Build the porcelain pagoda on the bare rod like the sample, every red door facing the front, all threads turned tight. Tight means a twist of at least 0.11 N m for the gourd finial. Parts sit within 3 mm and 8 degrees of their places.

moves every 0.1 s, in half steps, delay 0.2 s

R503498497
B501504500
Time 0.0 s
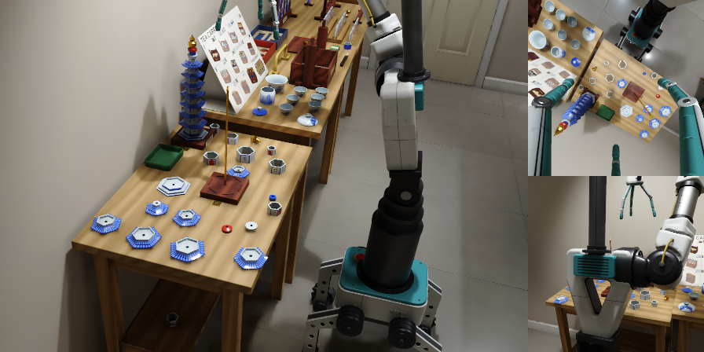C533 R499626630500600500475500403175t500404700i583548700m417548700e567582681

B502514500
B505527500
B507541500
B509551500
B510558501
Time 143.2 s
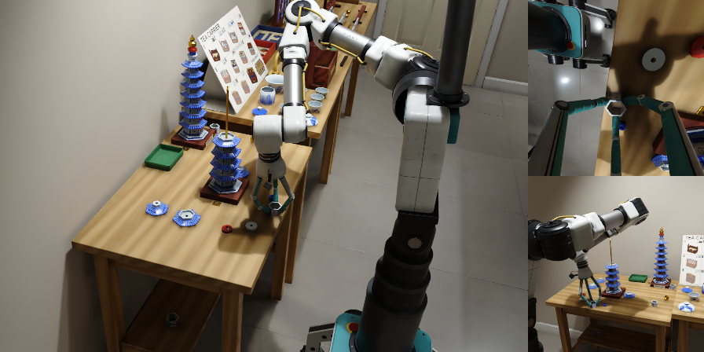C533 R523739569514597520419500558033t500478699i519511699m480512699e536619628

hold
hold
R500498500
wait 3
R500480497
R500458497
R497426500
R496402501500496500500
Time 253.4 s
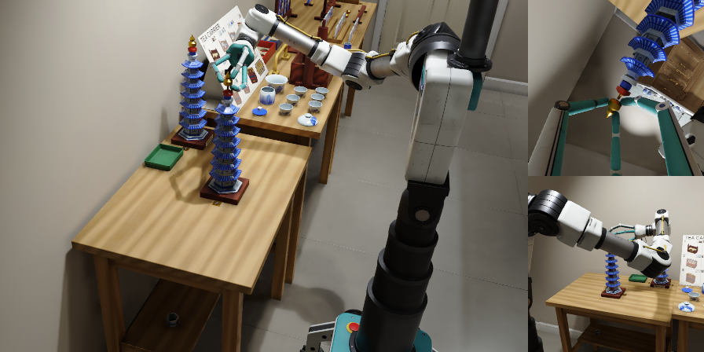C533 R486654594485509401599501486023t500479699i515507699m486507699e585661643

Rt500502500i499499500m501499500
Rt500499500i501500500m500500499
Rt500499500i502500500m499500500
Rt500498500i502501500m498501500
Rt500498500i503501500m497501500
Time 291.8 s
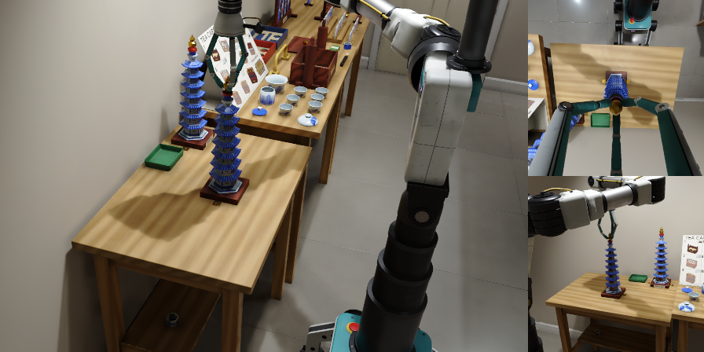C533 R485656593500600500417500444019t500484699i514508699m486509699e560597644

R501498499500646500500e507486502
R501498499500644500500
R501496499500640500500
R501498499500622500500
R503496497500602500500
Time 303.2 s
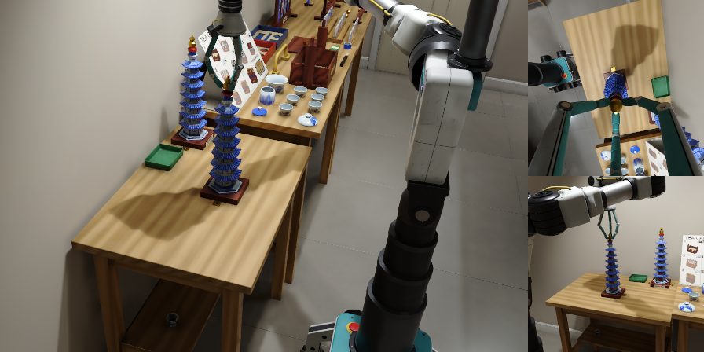C533 R485655594500600500449500586020t500483699i515509699m487508699e562592643

R500498497500550500500
R500498497500562500500t500516495i480490493m518488492
R500498497500566500500t500517494i478491492m518486491
R500498497500568500500t500519493i474491490m519483490
R500496497500558500500t500520493i472491490m519482490e501490499
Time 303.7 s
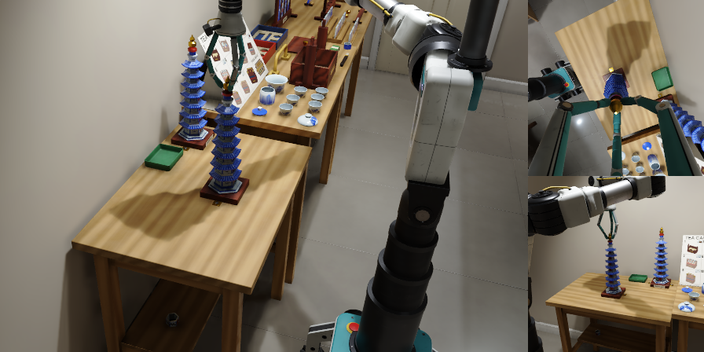C533 R486655594500600500473501596020t500483699i516507699m489510699e562591643

Ri471493489m517480490
Rt500519493i472495490m517478490
R501496499501508501500i472496490m516477490
Ri471497490m515476490
hold
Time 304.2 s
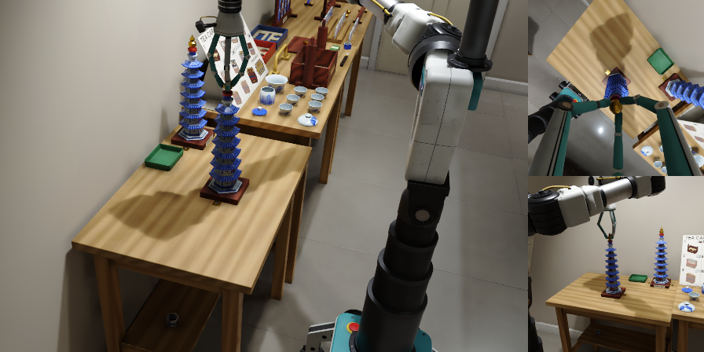C533 R485655593500600499502501600019t500484699i516504699m490512699e562590643

Ri471499490m515474490
Rt500515495i478499493m514486493
Rt500505498i493500498m504493498
Rt500499500i501500500m499500500
Rt500499500i501500500m499500500
R503498497500500500500t500499500i502501500m498500500
Rt500499500m498501500
Rt500498500i502502500m497501500
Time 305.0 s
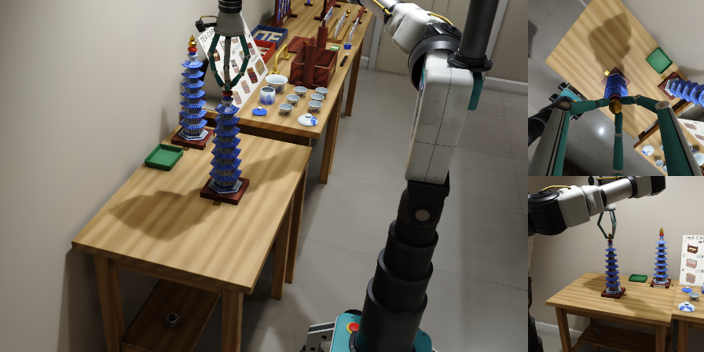C533 R485655594500600500504500600025t500480699i518506699m488513699e562590643

Rm498501500
Rm497501500
Ri501502500m496499500
R500492497i500503500m496498500
R500468497t500499500i500503500
R506440494t500497500i502503500m496500500
R524418482t500491500i507505500m492503500
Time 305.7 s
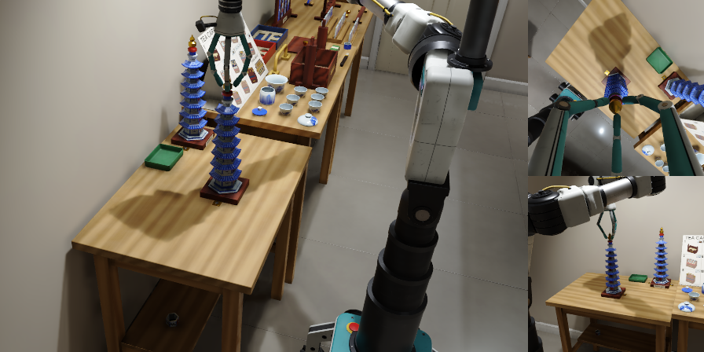C533 R485653594500600500504500600032t500478699i520510699m481512699e562589643

R549410467t500487500i511507500m488506500
R576418452t500484500i514509500m486508500
R592428443t500484500i515509500m485508500e534462506
R589444445t500486500i513507500m488507500e534466506
R573458455t500492500
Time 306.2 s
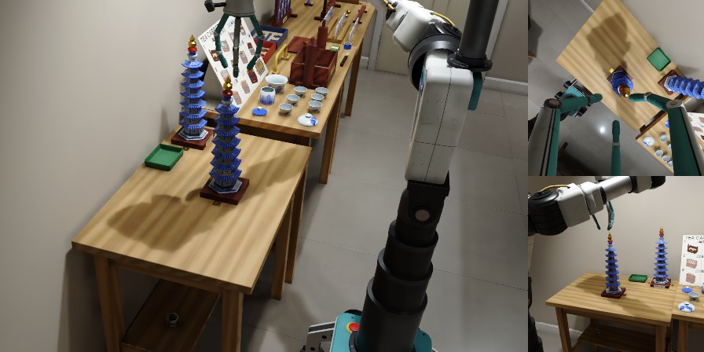C533 R497637586499600500504500600077t500455699i539522699m461522699e566582643

R546476470i503502500m497502500
hold
hold
hold
hold
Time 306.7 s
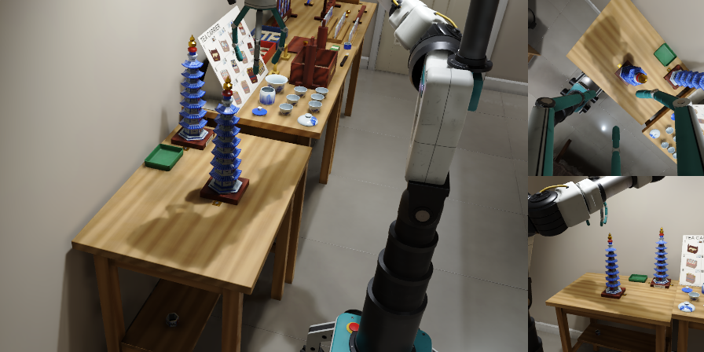C533 R504633582500600500504500600087t500450699i543525699m457525699e569578643

hold
hold
R502498496
R500498494
hold
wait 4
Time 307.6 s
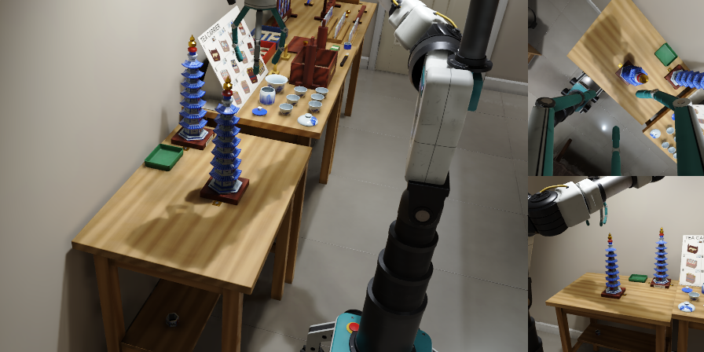C533 R504633581500600500504500600087t500450699i543525699m457525699e569578643

hold
hold
hold
hold
hold
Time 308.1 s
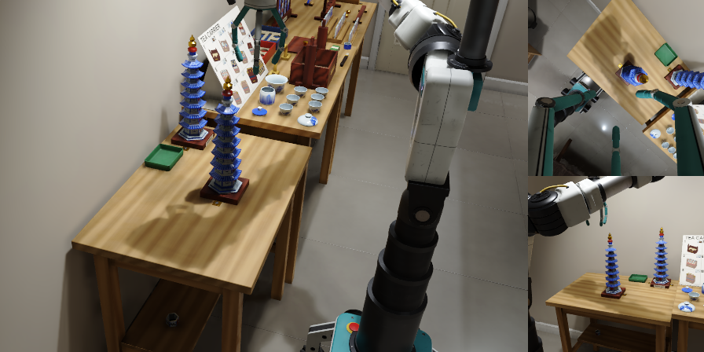C533 R504633581500600500504500600087t500450699i543525699m457525699e569578643

hold
hold
hold
hold
hold
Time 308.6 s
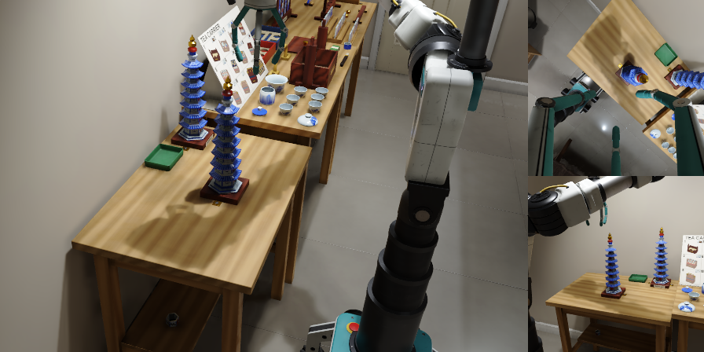C533 R504633581500600500504500600087t500450699i543525699m457525699e569578643

done
